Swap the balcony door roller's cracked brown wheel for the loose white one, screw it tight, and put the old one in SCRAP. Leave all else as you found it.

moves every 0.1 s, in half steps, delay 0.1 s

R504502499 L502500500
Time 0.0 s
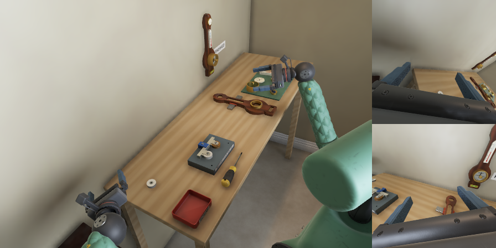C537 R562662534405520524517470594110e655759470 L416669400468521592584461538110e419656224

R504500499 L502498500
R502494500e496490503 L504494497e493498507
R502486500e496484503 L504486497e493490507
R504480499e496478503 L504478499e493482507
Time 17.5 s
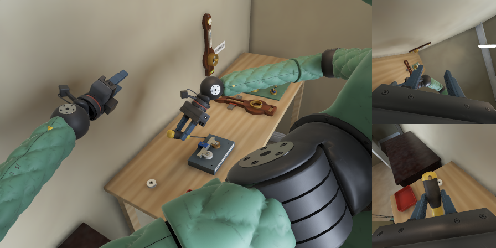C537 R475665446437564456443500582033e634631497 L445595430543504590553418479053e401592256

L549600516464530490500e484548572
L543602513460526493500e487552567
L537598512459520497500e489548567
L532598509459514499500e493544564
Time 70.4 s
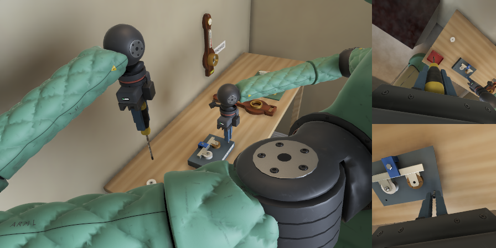C537 R525698474498600495555505584010e651632495 L460608393500600500520500598029e391585293

R502510500
hold
hold
hold
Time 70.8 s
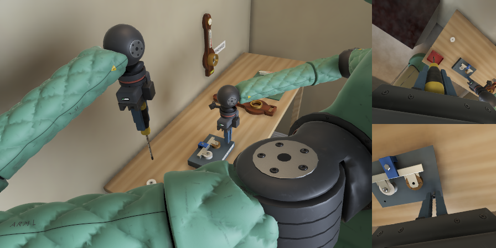C537 R525700474498600495555505584010e651632494 L460608393500600500520500598029e391585293

R504506499
R504512499498500500500
R502514500
R502512500500500502512
R502508500500500502500
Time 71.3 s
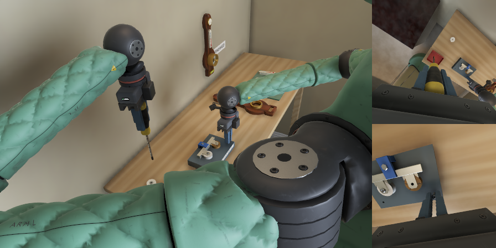C537 R525701474498600494555506584010e651633494 L460608393500600500520500598029e391585293

hold
hold
R502498498
R502486498
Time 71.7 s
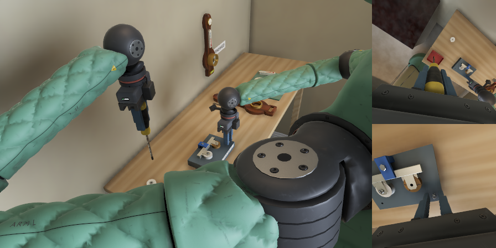C537 R525702474497600494554506584022e651633494 L460608393500600500520500598029e391585293

R500474500500500502528
R489472496508500509500
R478476492517500517500
R470486491523502524500
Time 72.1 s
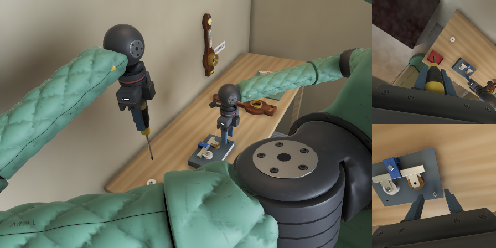C537 R524698474494600497554506584050e651632494 L460608393500600500520500598029e391585293

R466496490523502526500
R466502490523502526500
R468502491521502525500
R475508494516500520500e493514495
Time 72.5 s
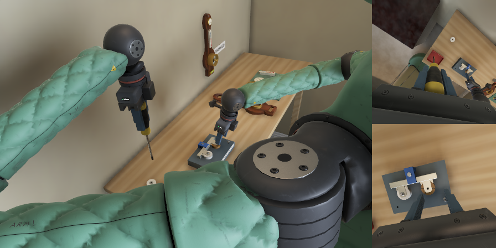C537 R516696472476596514555502584050e652635493 L460608393500600500520500598029e391585293

R483518497510500512500
R492522499
R498524500
R500522502
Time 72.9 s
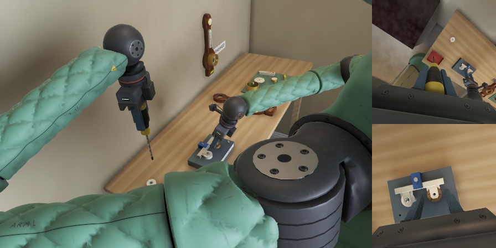C537 R512699471467592521555500584050e652638491 L460608393500600500520500598029e391585293

R502518500
hold
hold
R502502500500500500460
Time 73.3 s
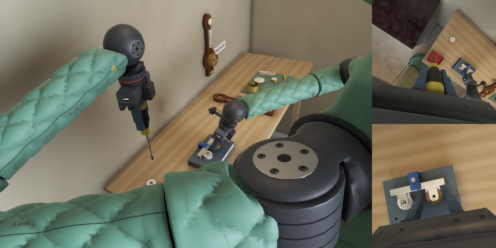C537 R511702472467592521555500584050e651640491 L460608393500600500520500598029e391585293

R502502500500500500460
R504502499500500500460
R504500499500500502490
R502500500500500502490
